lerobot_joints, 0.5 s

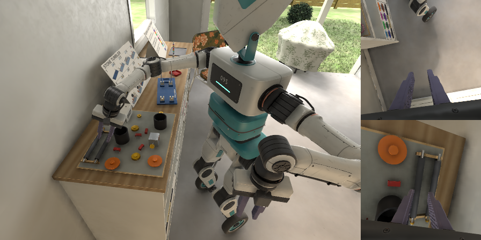R joints 85 17 -83 62 -118 87 -13, 659 -164 77, 31 -20 -93, 79 -49 37, 33. L joints 125 88 -106 115 -80 107 -96, 339 430 177, 0 0 -100, -82 57 0, 32. Torso joints 370. Base. Camera 643 587 750, -35 -68 -64, -90 44 2
{"right_j1.pos": 84.6, "right_j2.pos": 16.6, "right_j3.pos": -83.3, "right_j4.pos": 61.9, "right_j5.pos": -118.4, "right_j6.pos": 87.3, "right_j7.pos": -12.7, "right_grip.pos": 26, "left_j1.pos": 124.7, "left_j2.pos": 87.8, "left_j3.pos": -105.8, "left_j4.pos": 115.3, "left_j5.pos": -80.5, "left_j6.pos": 106.5, "left_j7.pos": -96.3, "left_grip.pos": 25, "t1.pos": 370.5, "forward.pos": 0.0, "left.pos": 0.0, "turn_left.pos": 0.0}

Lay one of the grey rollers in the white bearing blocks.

{"right_j1.pos": 81.5, "right_j2.pos": 16.1, "right_j3.pos": -84.5, "right_j4.pos": 59.7, "right_j5.pos": -119.9, "right_j6.pos": 83.4, "right_j7.pos": -12.9, "right_grip.pos": 26, "left_j1.pos": 124.7, "left_j2.pos": 87.8, "left_j3.pos": -105.8, "left_j4.pos": 115.3, "left_j5.pos": -80.5, "left_j6.pos": 106.5, "left_j7.pos": -96.3, "left_grip.pos": 25, "t1.pos": 370.5, "forward.pos": -0.1, "left.pos": 0.0, "turn_left.pos": 0.0}
